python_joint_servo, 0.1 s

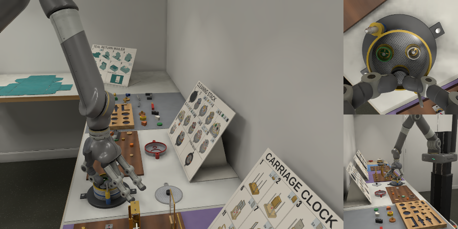R joints -8 42 -36 128 50 32 -24, 431 -168 58, 0 0 -100, 51 -86 0, 6, tips 0 -17 158, 30 125 157, 0 12 160, -30 122 160. Torso joints 874. Base. Camera 188 -901 613, 52 76 -38, 83 -56 2
arm.servo_j([-0.144, 0.740, -0.630, 2.233, 0.875, 0.567, -0.426])
arm.gripper.move(0.006)
arm.move_thumb(0.000, -0.017, 0.158)
arm.move_index(0.030, 0.125, 0.157)
arm.move_middle(0.000, 0.012, 0.160)
arm.move_ring(-0.030, 0.122, 0.160)
torso.move(0.874)
base.move(0.000, 0.000, 0.000)

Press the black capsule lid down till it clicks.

arm.servo_j([-0.142, 0.742, -0.627, 2.232, 0.879, 0.565, -0.428])
arm.gripper.move(0.004)
arm.move_thumb(0.000, -0.016, 0.157)
arm.move_index(0.030, 0.123, 0.158)
arm.move_middle(0.000, 0.010, 0.159)
arm.move_ring(-0.030, 0.123, 0.158)
